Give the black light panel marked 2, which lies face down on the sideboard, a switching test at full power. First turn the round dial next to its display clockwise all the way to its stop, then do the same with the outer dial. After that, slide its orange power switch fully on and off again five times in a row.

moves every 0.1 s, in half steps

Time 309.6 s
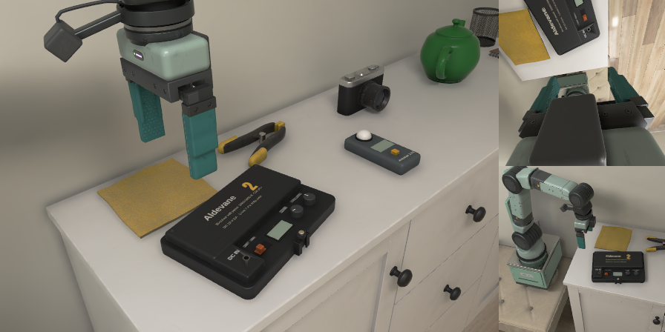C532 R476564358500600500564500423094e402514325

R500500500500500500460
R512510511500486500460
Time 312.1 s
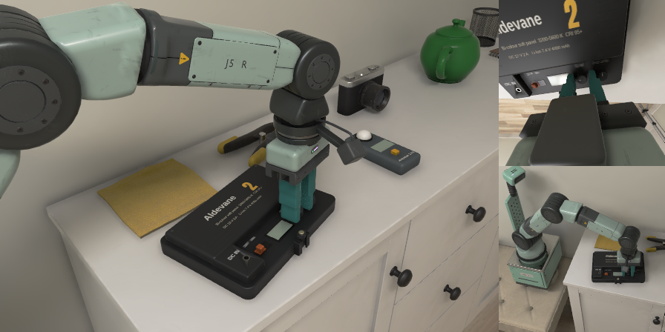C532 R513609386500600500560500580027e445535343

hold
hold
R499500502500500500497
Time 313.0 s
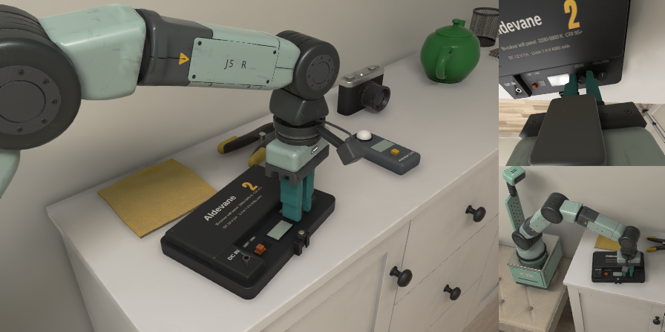C532 R512609386500600500560500580018e445535343

R500500500500500500497
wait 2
R500500500500504500500
R500500500500524500500
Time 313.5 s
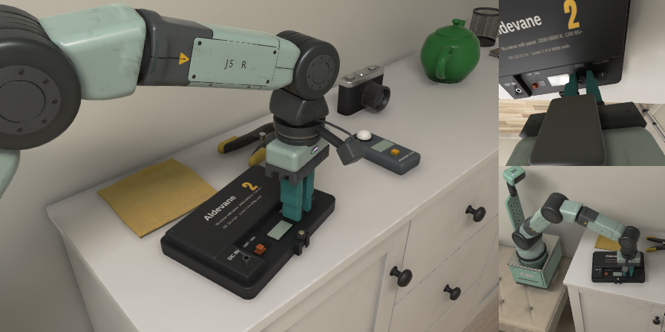C532 R512609386500600500561500580018e445535343

R500500500500548500500
R500500500500574500500
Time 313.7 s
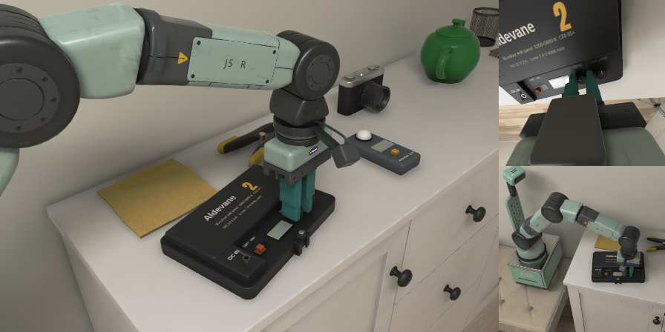C532 R512609386500600500569500572018e445534344

R500500500500592500500
R500500500500600500500
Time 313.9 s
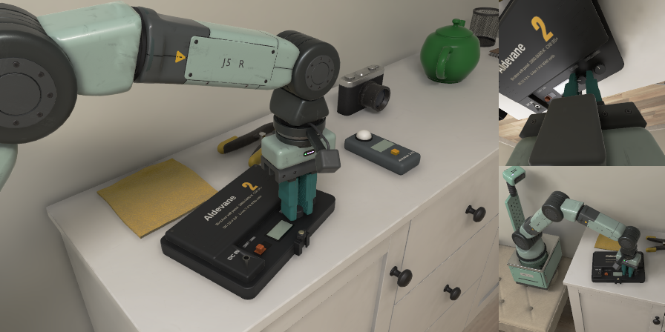C532 R512609386500600500592500539018e444534346

R500500500500602500500
R500500500500602500500
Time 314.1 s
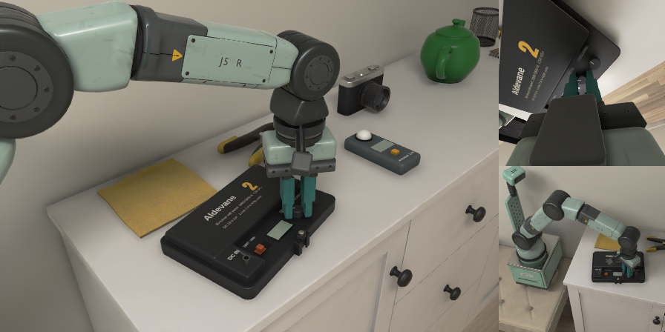C532 R512609386500600500600500502018e443534347

R500500500500604500500
R500500500500604500500
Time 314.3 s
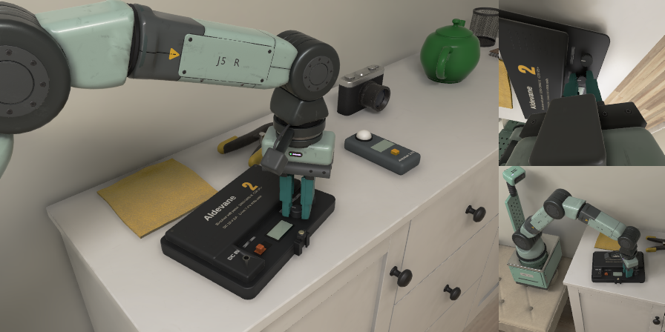C532 R512609386500600500597500474018e442534349

R500500500500604500500
R500500500498604499500
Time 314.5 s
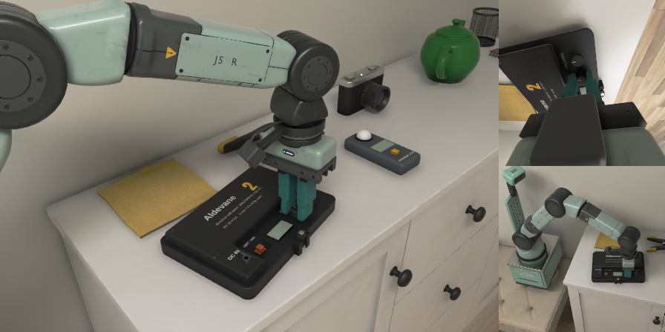C532 R512609386500600500573500432018e441534351

R500500500498602499500
R500500500500604500500
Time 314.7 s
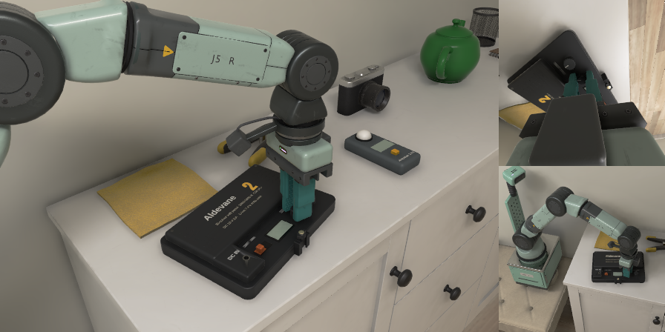C532 R512609386500600500551500414018e440534353

R500500500500604500500
R500500500500606500500
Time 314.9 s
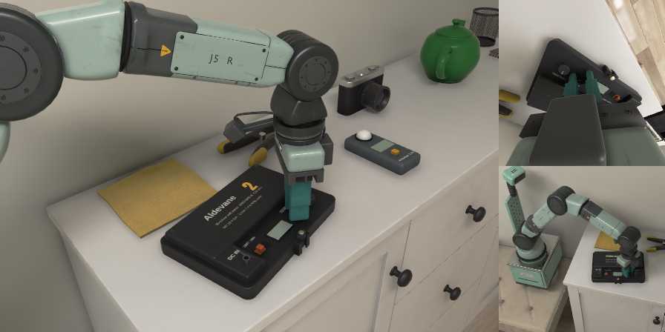C532 R512609386500600500514500401018e439535355

R500500500500602500500
R501500498500602500500
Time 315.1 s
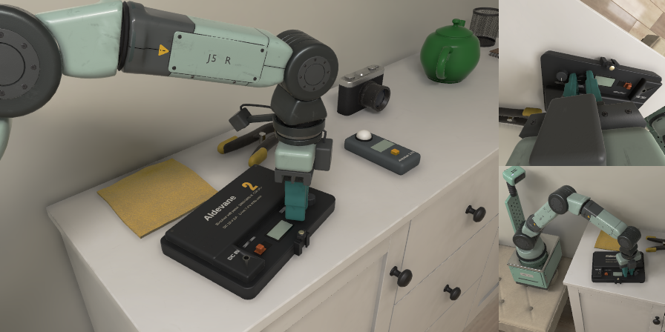C532 R512609386500600500466500406018e438535357

R501500498500602500500
R501500498500592500500
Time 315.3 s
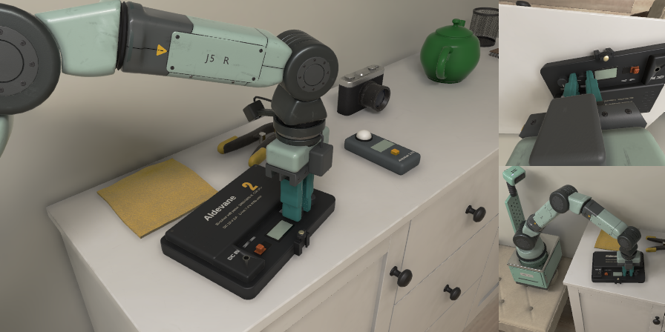C532 R512609386500600500434500425018e437536359

R500500500500580500500
R500500500498562499500
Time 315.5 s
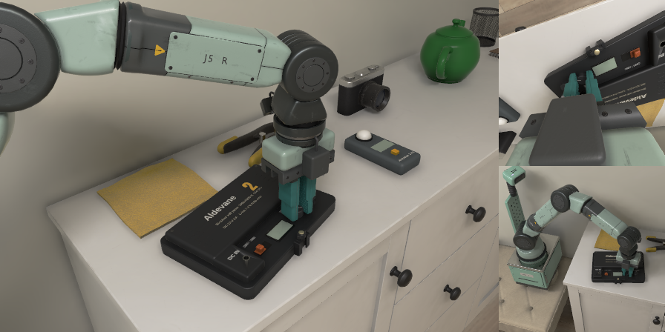C532 R512609386500600500418500442018e436536360

R500500500498548499500
R500500500500534500500
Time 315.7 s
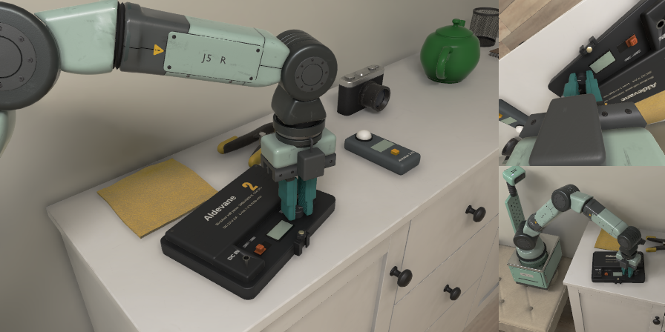C532 R512609386500600500406500465018e436536362

R500500500500526500506
R500500500500514500500
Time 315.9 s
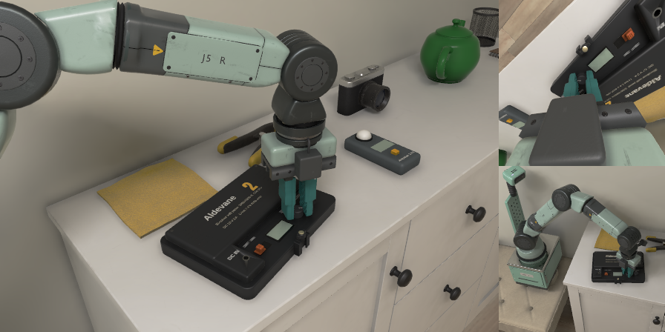C532 R512609386500600500403500474019e436537362

hold
hold
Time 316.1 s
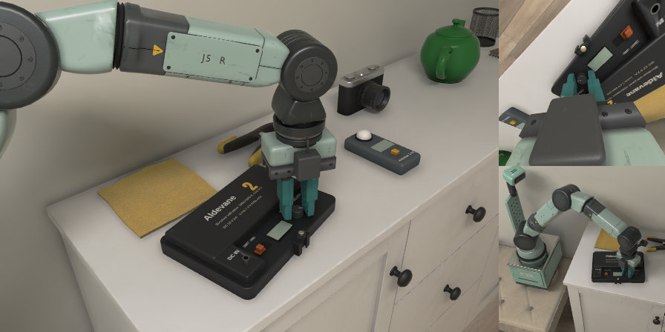C532 R512609386500600500403500476024e436537362

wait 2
R500488500
R500478500500496500500
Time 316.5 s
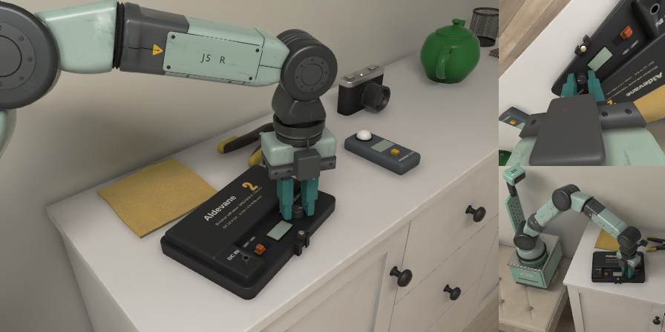C532 R512609386500600500403500476024e436536362

R502476501500476500500
R503482504500452500503
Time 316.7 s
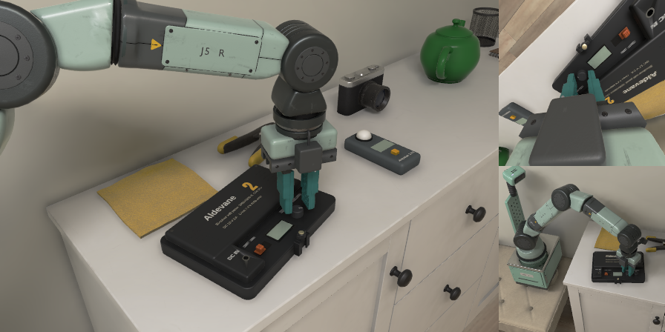C532 R512606386500600500404500473024e436536361

R506486505500426500500
R505490507500406500500
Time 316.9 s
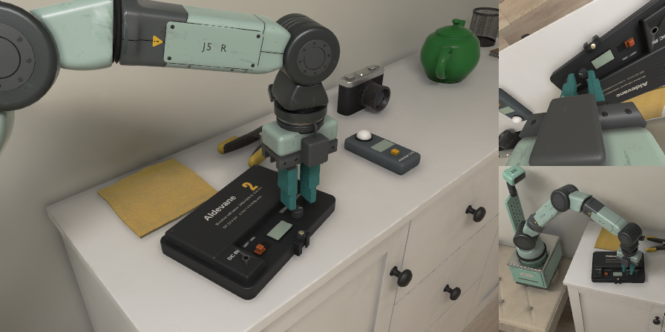C532 R513604387500600500416500445026e437536360

R506496510500398500500
R508500511500396500500
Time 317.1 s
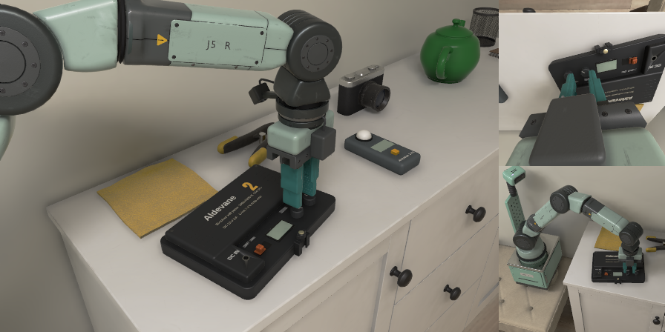C532 R514603388500600500443500418027e438536358

R510502512500396500500
R509500514500396500500
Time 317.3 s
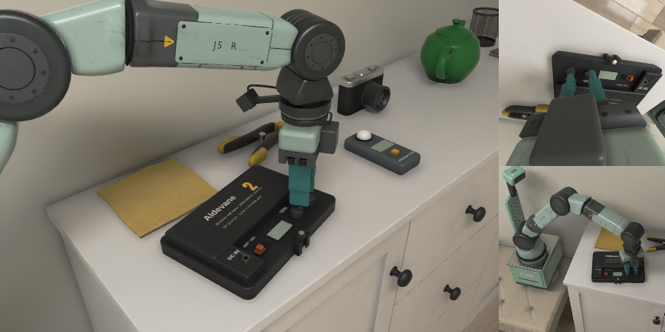C532 R515603389500600500469500405027e440537357

R509500514500396500500
R511500513500396500500
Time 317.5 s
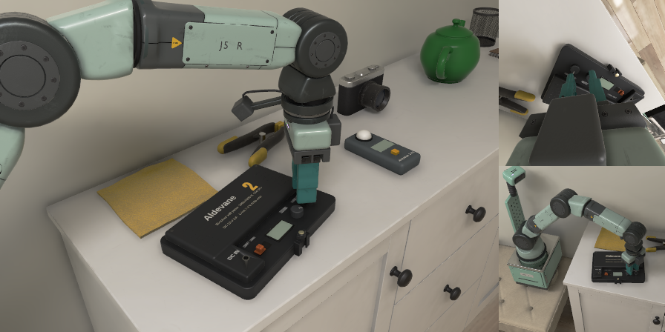C532 R515603390500600500508500400027e442538356

R510500512500404500500
R507500513500412500500
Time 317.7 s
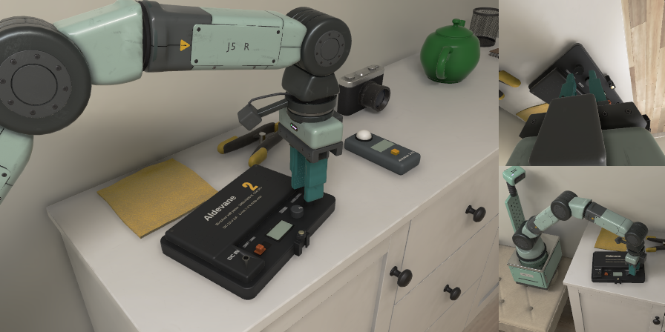C532 R517603392500600500544500410027e444539355

R508500511500428500500
R507500508500450500500
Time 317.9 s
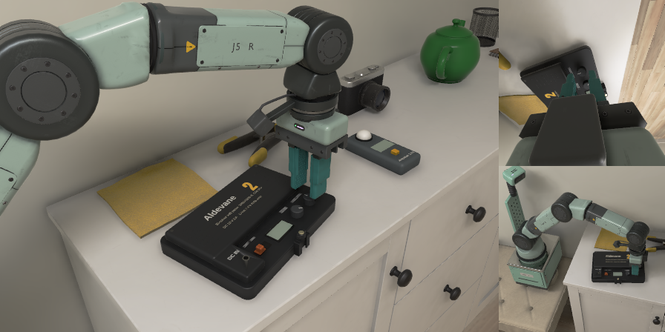C532 R518603393500600500573500432027e446540355

R503500504500476500500
hold
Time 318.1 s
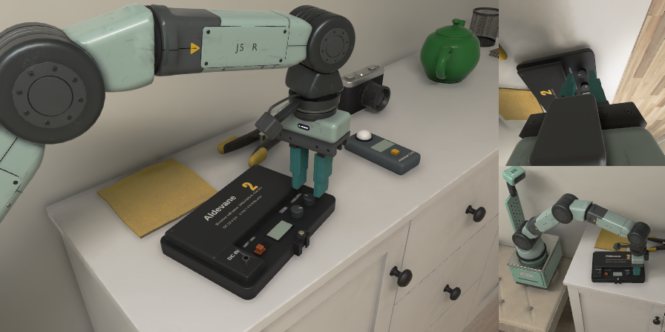C532 R518603394500600500579500439027e447540355

hold
R501510498500500500500
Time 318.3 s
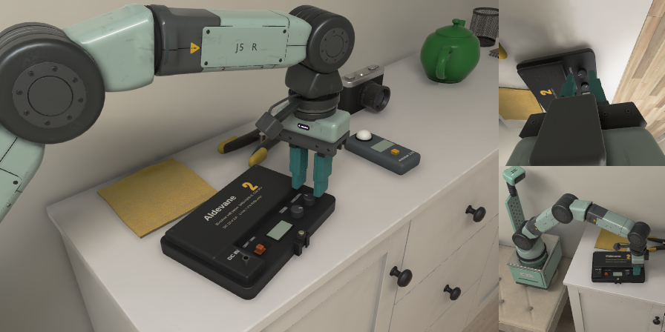C532 R518603394500600500580500440027e447540355

R501518498
R500522500
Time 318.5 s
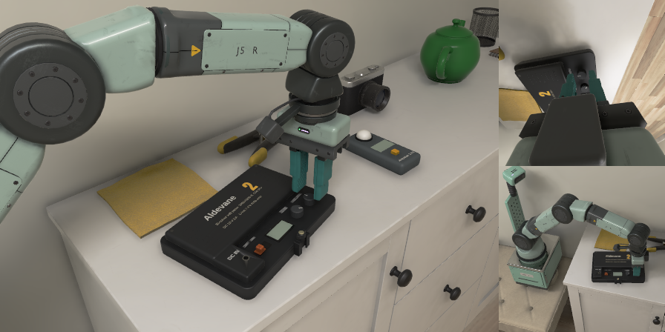C532 R518605394500600500580500440027e447541355

R500522500
R500518500
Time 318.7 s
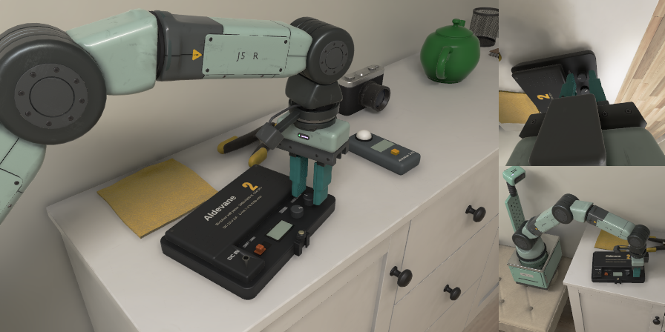C532 R518608394500600500580500440027e447541355

R500512500
hold
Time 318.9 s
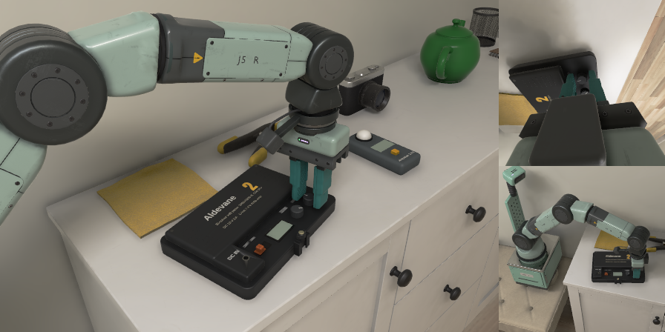C532 R518609394500600500580500440027e447541355

hold
R500498500500500500497
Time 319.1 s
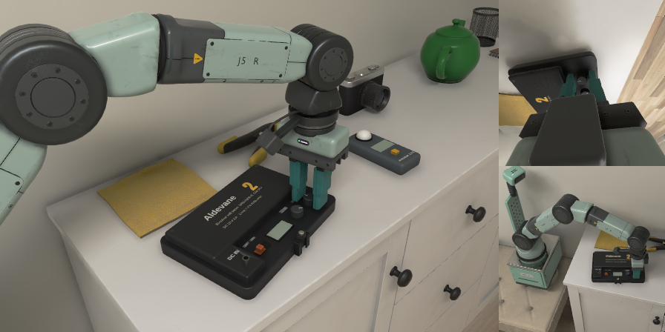C532 R518609394500600500580500440027e447541355

hold
hold
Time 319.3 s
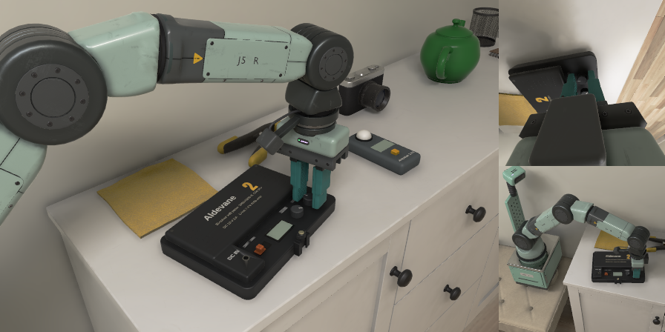C532 R518609394500600500580500440024e447541355

R500500500500500500497
hold
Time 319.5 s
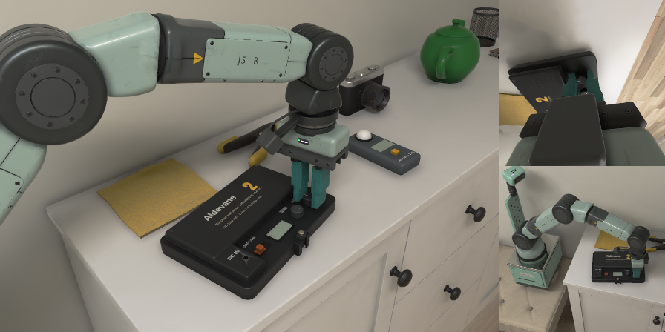C532 R518609394500600500580500440021e447541355

R500500500500500500497
hold
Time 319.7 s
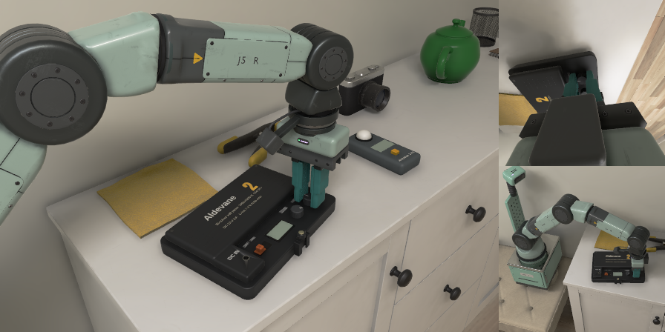C532 R518609394500600500580500440019e447541355

R500500500500500500497
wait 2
R500500500500504500500
R500500500500524500500
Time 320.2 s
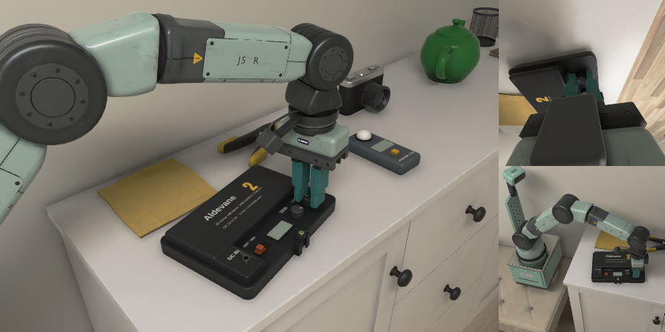C532 R518609394500600500580500439019e447541355

R500500500500546500500
R500500500500570500500
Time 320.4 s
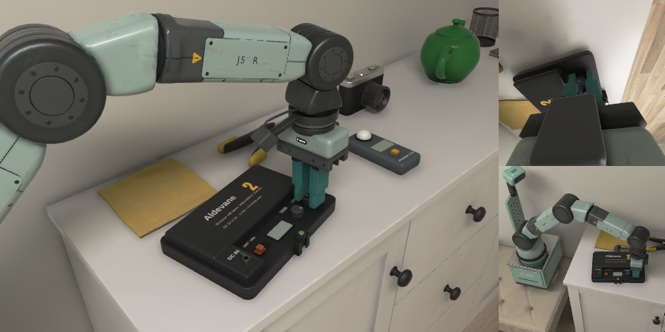C532 R518609394500600500568500427019e447541356

R500500500500588500500
R500500500500596500500
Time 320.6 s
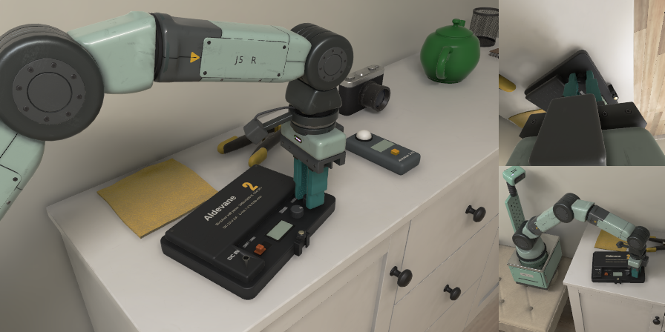C532 R518609394500600500542500409019e446541357

R500500500500596500500e488504523
R500500500500596500500
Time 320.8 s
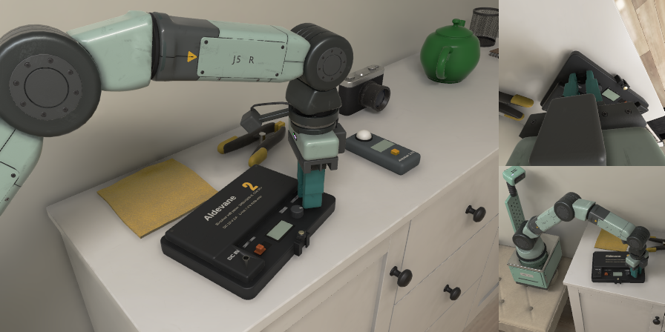C532 R518609394500600500507500400019e445541359

R500500500498596499500
R500500500498598499500
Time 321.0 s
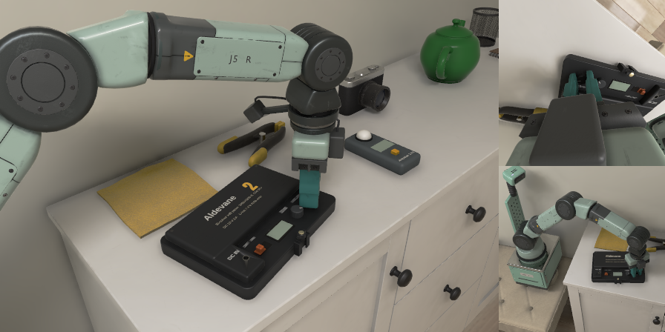C532 R518609394500600500472500404019e444542361

R500500500500596500500
R500500500500594500500
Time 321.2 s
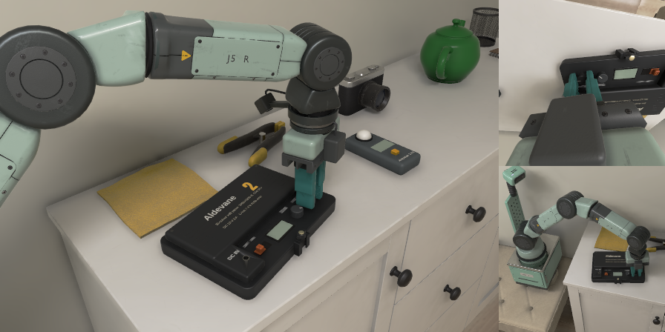C532 R518609394500600500440500420019e443542363

R500500500500596500500
R500500500500586500500
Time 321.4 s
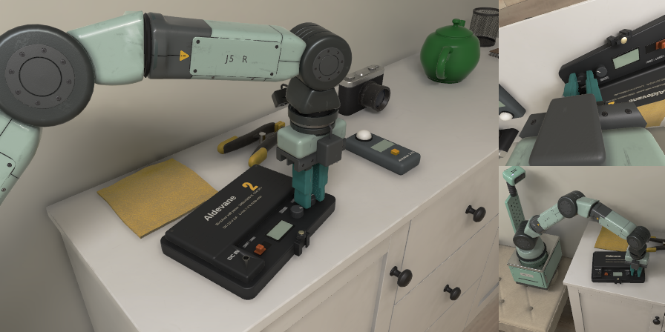C532 R518609394500600500415500447019e442543365

R500500500500576500500
R500500500500562500500
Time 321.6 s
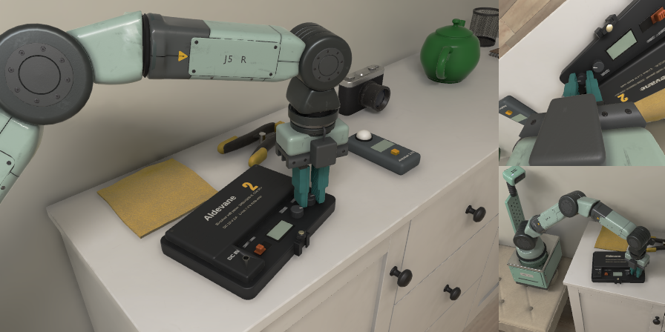C532 R518609394500600500404500473019e441543366

R500500500500548500500
R500500500500534500500
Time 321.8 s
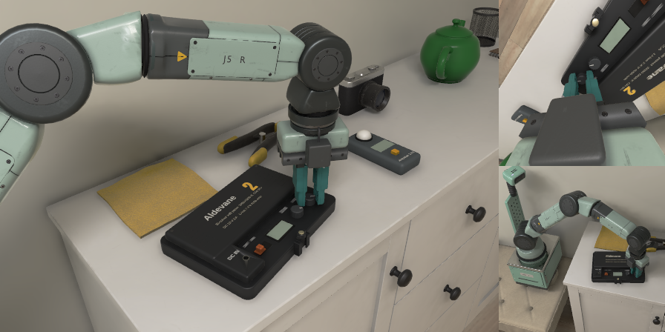C532 R518609394500600500401500487019e441544367

R500500500500526500505
hold
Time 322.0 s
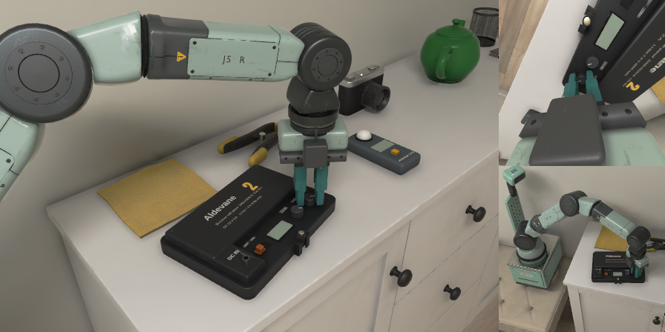C532 R518609394500600500400500501019e441544368

R500500500500504500500
hold
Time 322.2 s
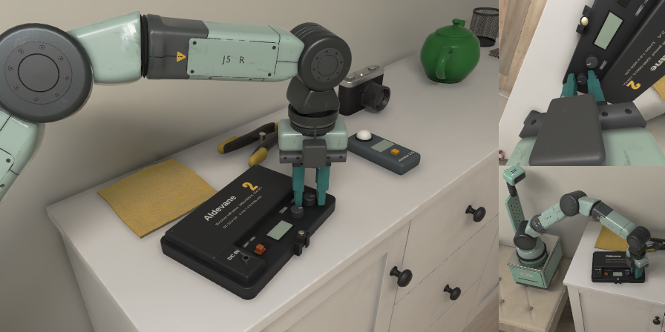C532 R518609394500600500400500503024e441544368

hold
hold
R500490500
